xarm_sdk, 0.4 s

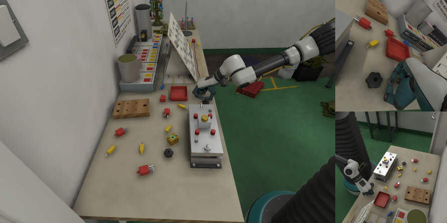R 332 -614 -4, 2 -2 -100, 75 -66 3, 8, tips 18 30 106, 18 62 108, 6 44 68, -10 40 61, -21 40 55. Base. Camera 701 2 550, -21 -71 -67, -95 32 -4
arm.set_servo_cartesian([332.1, -613.7, -4.0, 178.6, 0.1, 48.7])
arm.set_gripper_position(67)
arm.move_thumb(17.6, 30.3, 106.2)
arm.move_index(17.9, 62.0, 107.6)
arm.move_middle(6.3, 43.8, 67.9)
arm.move_ring(-9.8, 39.8, 60.7)
arm.move_little(-20.8, 40.2, 54.7)
base.move(0.0, 0.0, 0.0)

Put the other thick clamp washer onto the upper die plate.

arm.set_servo_cartesian([344.2, -596.5, 54.9, 178.5, -0.1, 51.5])
arm.set_gripper_position(0)
arm.move_thumb(17.5, 35.2, 103.5)
arm.move_index(19.1, 54.5, 104.1)
arm.move_middle(6.3, 43.8, 63.9)
arm.move_ring(-9.8, 40.7, 56.7)
arm.move_little(-21.2, 41.2, 52.1)
base.move(-0.1, 0.0, 0.0)
